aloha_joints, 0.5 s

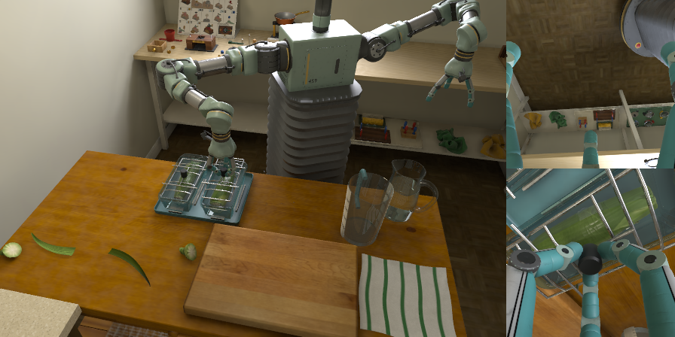R joints 97 87 -105 121 117 -100 -29, 337 -446 133, 0 0 -100, -8 100 0, 18, tips 0 -18 146, 15 8 146, -14 8 146. L joints 9 111 2 125 -100 105 -90, 301 428 302, 0 0 -100, 0 -100 0, 142, tips 0 82 147, 71 -41 147, -71 -41 147. Torso joints 453. Base. Camera 1374 -588 1031, -74 18 -65, 24 97 0
[0.152, 1.937, 0.030, 2.182, -1.743, 1.831, -1.570, 1.00, 0.000, 0.082, 0.147, 0.071, -0.041, 0.147, -0.071, -0.041, 0.147, 1.696, 1.511, -1.835, 2.116, 2.044, -1.741, -0.509, 0.13, 0.000, -0.018, 0.146, 0.015, 0.008, 0.146, -0.014, 0.008, 0.146, 0.453, 0.000, 0.000, 0.000]

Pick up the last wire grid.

[0.153, 1.937, 0.029, 2.183, -1.743, 1.831, -1.571, 1.00, 0.000, 0.082, 0.147, 0.071, -0.041, 0.147, -0.071, -0.041, 0.147, 1.621, 1.494, -1.866, 2.112, 1.925, -1.623, -0.526, 0.02, 0.000, -0.005, 0.140, 0.000, -0.002, 0.137, 0.000, 0.000, 0.137, 0.453, 0.000, 0.000, 0.000]
